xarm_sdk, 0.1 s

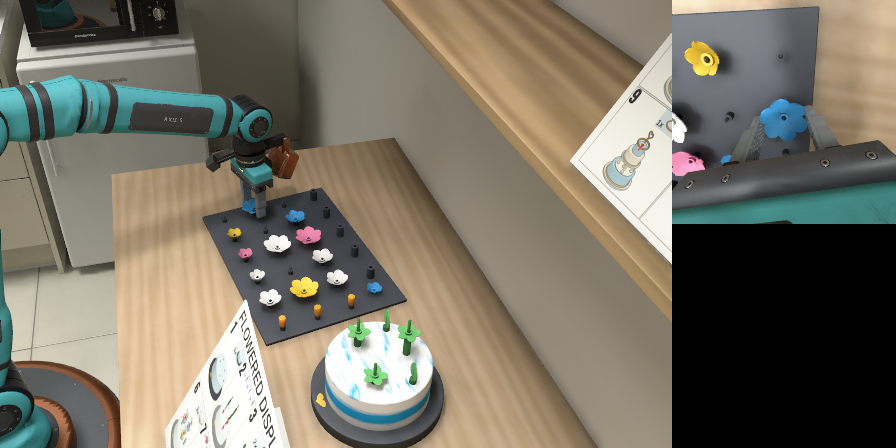R 595 360 34, 0 0 -100, -51 86 0, 52. Camera 670 -948 982, 7 79 -61, 100 -8 1
arm.set_servo_cartesian([594.9, 360.2, 33.6, -179.8, 0.1, -149.2])
arm.set_gripper_position(405)

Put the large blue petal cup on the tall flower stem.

arm.set_servo_cartesian([595.6, 359.8, 46.9, -179.8, -0.1, -149.2])
arm.set_gripper_position(384)
